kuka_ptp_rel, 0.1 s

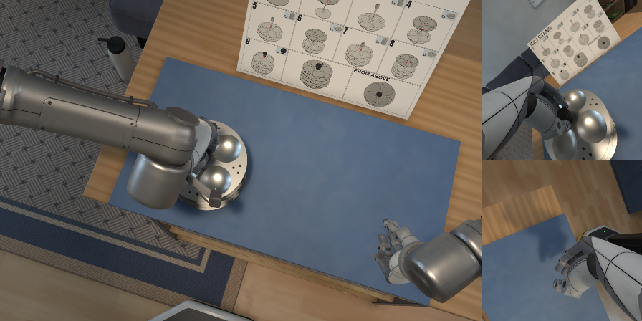R joints 74 84 -80 120 -92 65 22, 520 -280 132, 64 37 -67, -58 -34 -74, 16, tips 16 34 134, 25 67 135, 7 67 135, -11 43 71. L joints 112 54 -107 119 -115 60 -82, 549 102 168, 0 1 -100, -100 2 0, 24, tips 15 -30 134, 27 -70 135, 7 -71 135, -11 -47 60. Torso joints 658. Base. Camera 314 -44 1039, 27 8 -96, 30 -95 0

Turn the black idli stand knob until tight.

R: PTP_REL {A1 0.01, A2 -0.02, A3 0.00, A4 0.02, A5 -0.02, A6 0.02, A7 0.05}
R: GRIP(16.6)
L: PTP_REL {A1 -0.02, A2 0.19, A3 -0.06, A4 -0.03, A5 0.00, A6 -0.12, A7 -0.19}
L: GRIP(8.9)
